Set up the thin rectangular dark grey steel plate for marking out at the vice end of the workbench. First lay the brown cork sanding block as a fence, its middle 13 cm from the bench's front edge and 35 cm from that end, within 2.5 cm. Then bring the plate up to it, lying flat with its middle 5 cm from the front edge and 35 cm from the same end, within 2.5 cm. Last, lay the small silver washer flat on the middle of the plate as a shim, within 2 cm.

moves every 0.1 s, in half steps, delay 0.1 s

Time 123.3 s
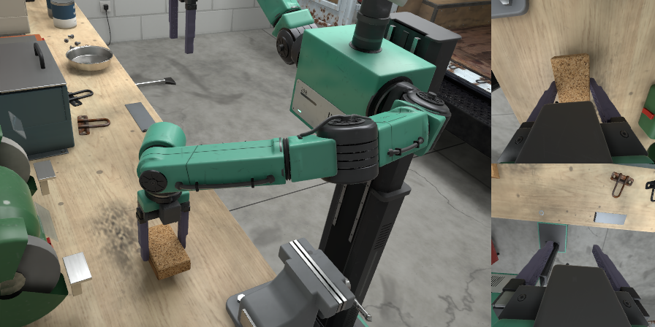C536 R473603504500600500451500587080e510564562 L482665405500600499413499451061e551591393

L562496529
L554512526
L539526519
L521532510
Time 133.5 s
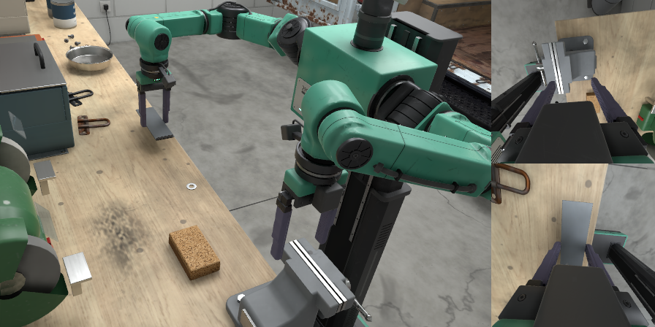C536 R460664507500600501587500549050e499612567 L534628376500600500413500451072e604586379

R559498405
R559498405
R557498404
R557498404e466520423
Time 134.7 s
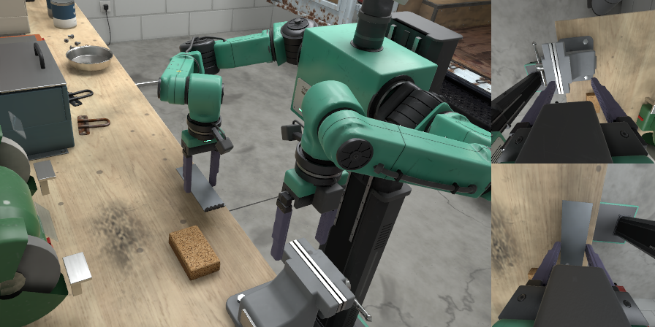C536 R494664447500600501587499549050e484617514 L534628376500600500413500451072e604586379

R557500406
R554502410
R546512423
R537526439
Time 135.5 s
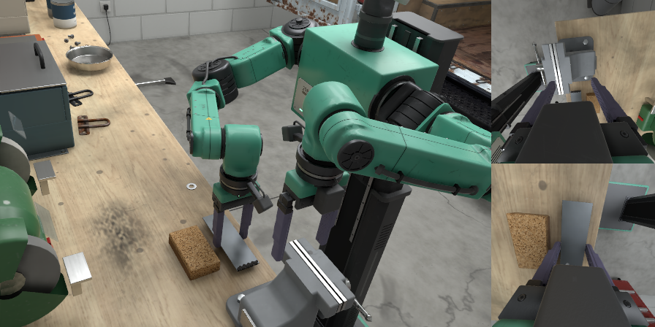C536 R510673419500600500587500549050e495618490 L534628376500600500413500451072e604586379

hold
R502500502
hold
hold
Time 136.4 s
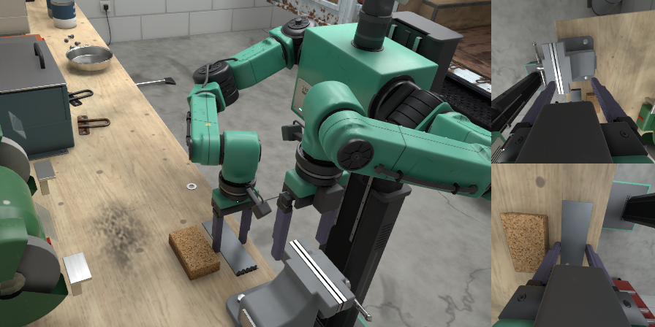C536 R510674419500600500587500549060e495619490 L534628376500600500413500451072e604586379

R500500502
R498490502
R499472504
R495454515
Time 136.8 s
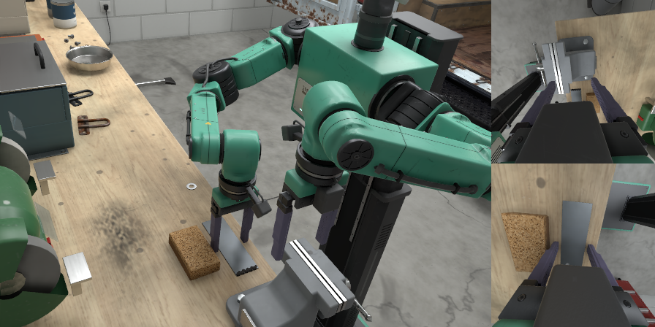C536 R510672419500600500587500549058e495618490 L534628376500600500413500451072e604586379

R484442532
R473448554
R461466575
R455484588e460488580 L499498504
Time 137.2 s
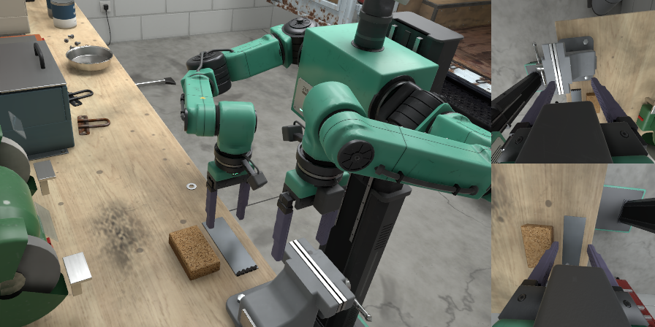C536 R503662432500600499587501549058e488615499 L534628376500600500413500451072e604586379

R452494591
R452498591
R454500592
R457504588
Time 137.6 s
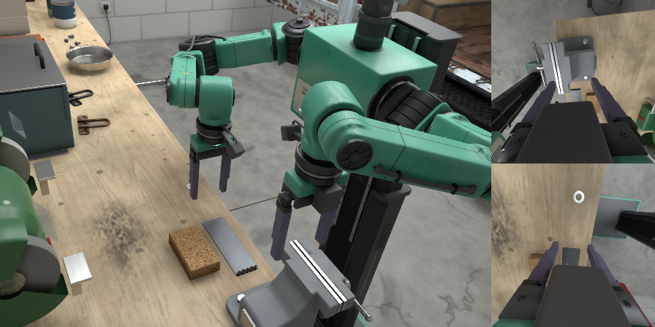C536 R494661448500600499587501549058e483613519 L534628376500600500413500451072e604586379

R460510582
R466520569
R475532551
R485538530
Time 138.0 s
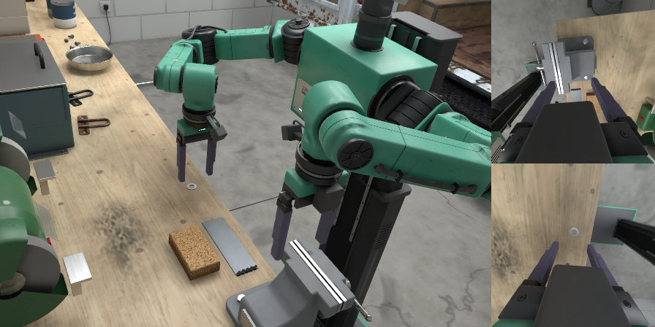C536 R486667464500600500587500549058e483614534 L534628376500600500413500451072e604586379

R494534513
R499522504
hold
R502500502
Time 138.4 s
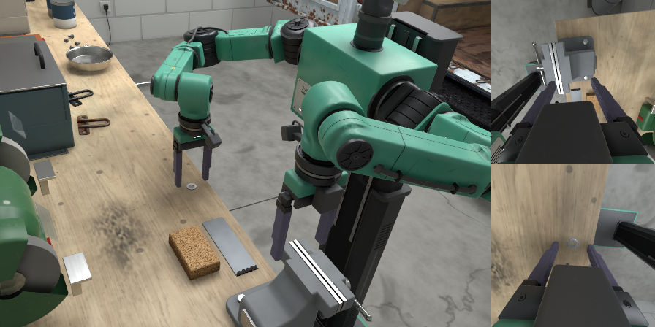C536 R486671464500600500587500549058e484616536 L534628376500600500413500451072e604586379

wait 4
R500500502
hold
hold
hold
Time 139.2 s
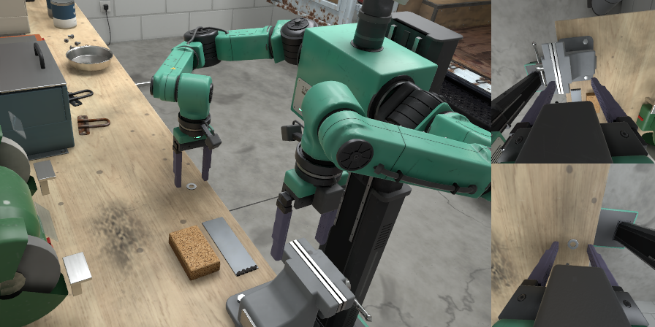C536 R485671464500600500587500549058e484616536 L534628376500600500413500451072e604586379

R502510502500500500484
R502520500
R502518500
R500510502
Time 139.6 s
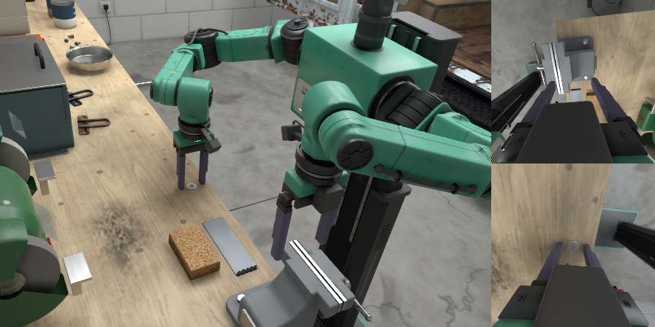C536 R486674464500600500587500549042e484617536 L534628376500600500413500451072e604586379

R502504502
hold
hold
R502502502500500500471
hold
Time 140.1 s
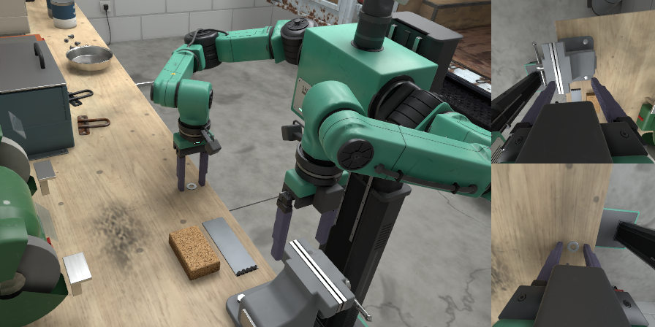C536 R486674464500600500587500549042e484617536 L534628376500600500413500451072e604586379

hold
hold
R500500502
R500490502
R502478502
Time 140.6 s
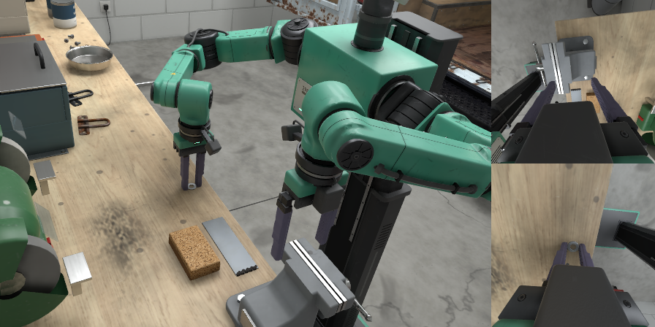C536 R485674464500600500587500549023e484617536 L534628376500600500413500451072e604586379

R505468497
R507466493
R505478495
hold
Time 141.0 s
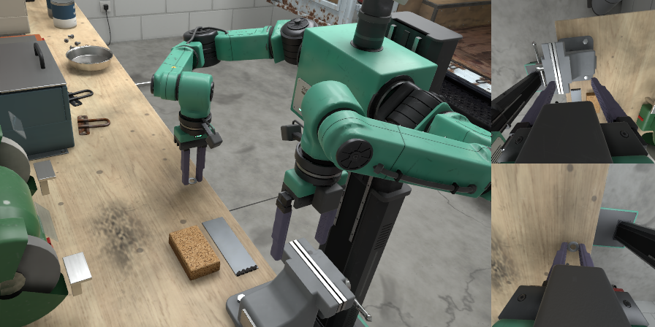C536 R486668463500600500587500549023e483615535 L534628376500600500413500451072e604586379

R502498502
hold
R502498498
R512492480
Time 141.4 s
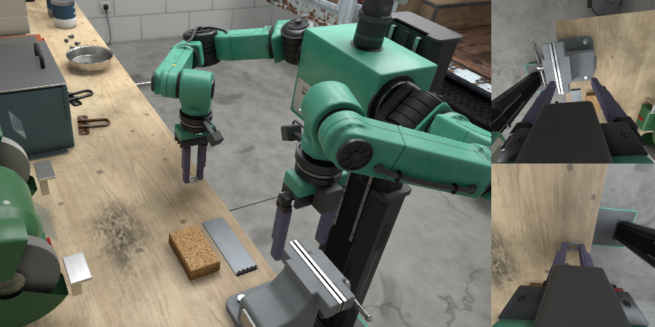C536 R487668462500600500587500549023e483615534 L534628376500600500413500451072e604586379

R525484458
R538482433
R547486417
R552490407
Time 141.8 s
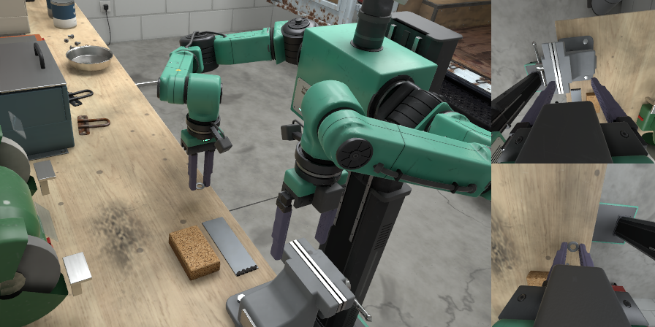C536 R493665449500600501587499549023e483615519 L534628376500600500413500451072e604586379

R554494408
R552498409
R549502413
R543512424
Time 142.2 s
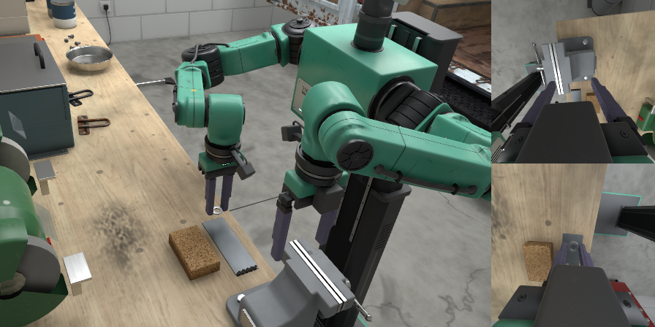C536 R506665427500600501587499549023e489614498 L534628376500600500413500451072e604586379

R535522439
R523532461
R511536482
R503528494
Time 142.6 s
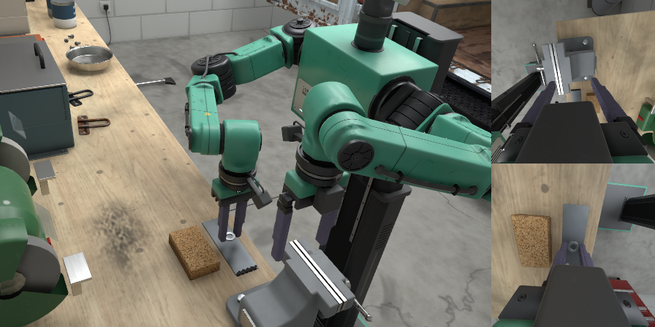C536 R510671419500600501587500549023e494615489 L534628376500600500413500451072e604586379

R502516500
R502506502
hold
hold
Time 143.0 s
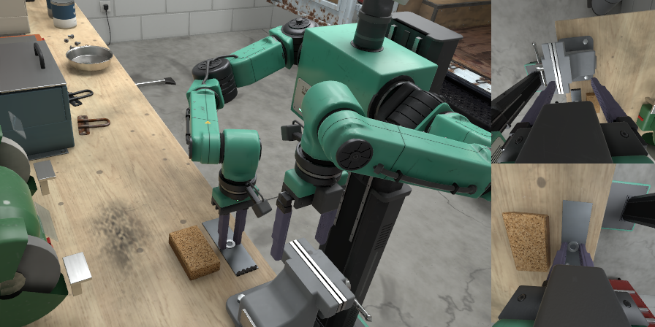C536 R510673419500600500587500549023e495616489 L534628376500600500413500451072e604586379

R501498504500500500517
hold
hold
hold
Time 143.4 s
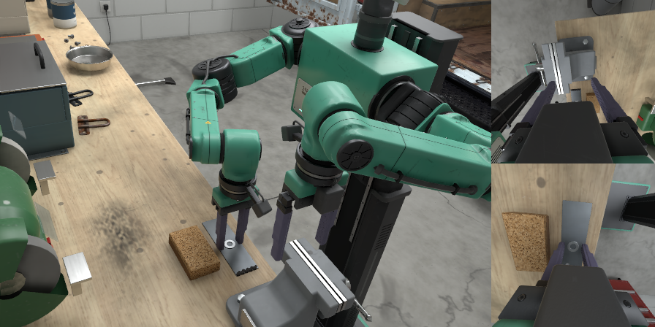C536 R510673419500600500587500549040e495616489 L534628376500600500413500451072e604586379

R500490502
R500476502
R501458504
R503440509
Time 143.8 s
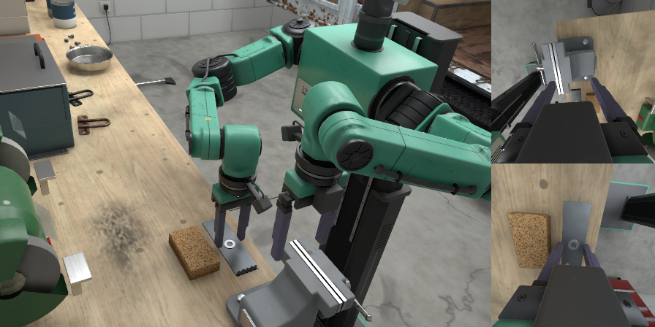C536 R510667419500600500587500549040e494614489 L534628376500600500413500451072e604586379

R500428514
R500420522
R501424531e485462514
R500434535e482454521
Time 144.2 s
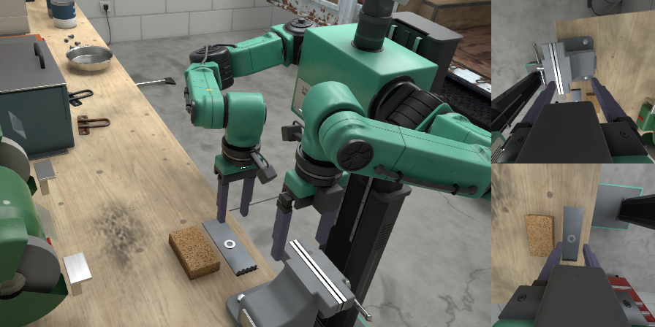C536 R510651424500600500587500549040e491607491 L534628376500600500413500451072e604586379

R500446535e482452521
R501458531e488456522
R502474523e494470513
hold
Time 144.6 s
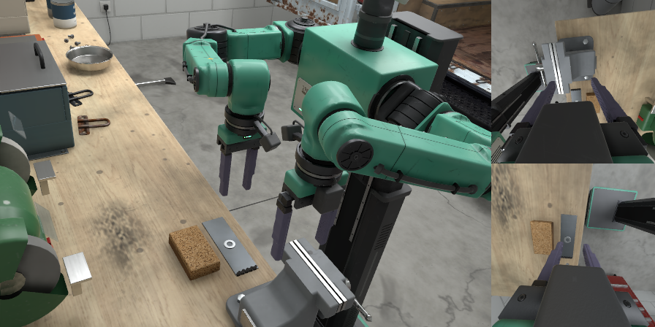C536 R510643429500600500587500549040e488598496 L534629376500600500413500451072e604587379

R499496504
R500498502
hold
hold
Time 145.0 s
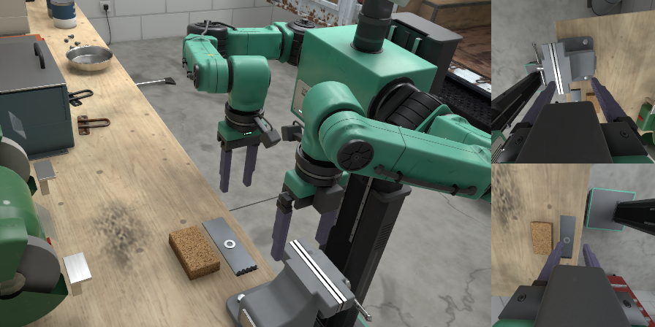C536 R510643429500600500587500549040e488598496 L534628376500600500413500451072e604587379

hold
R501498504
hold
hold
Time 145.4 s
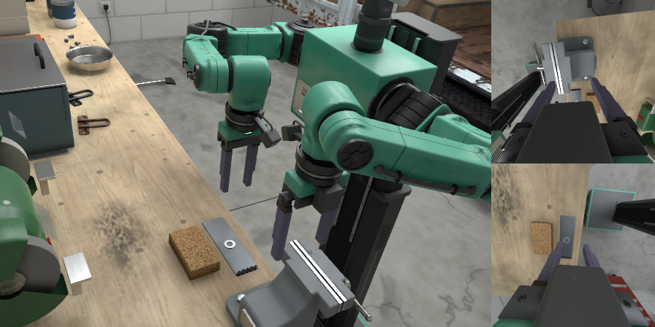C536 R510643429500600500587500549040e488598496 L534628376500600500413500451072e604587379

R501500504
hold
hold
hold
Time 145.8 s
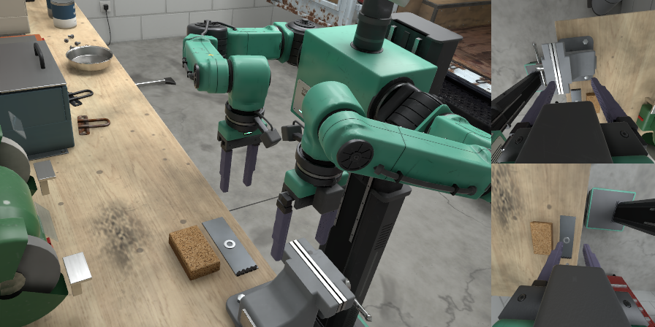C536 R510643429500600500587500549040e488598496 L534628376500600500413500451072e604587379

done
